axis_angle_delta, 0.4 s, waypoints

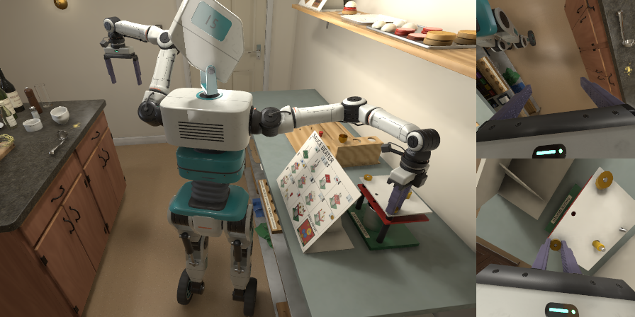R -167 -675 186, 0 0 -100, 68 -74 0, 27. L 329 502 383, 0 0 -100, 0 100 0, 128. Base. Camera -906 -289 835, 81 15 -56, 18 -98 -1

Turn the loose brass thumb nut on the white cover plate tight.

right position: 0.0 0.0 0.0; gripper: 4.2
base: 0.0 0.0 0.0
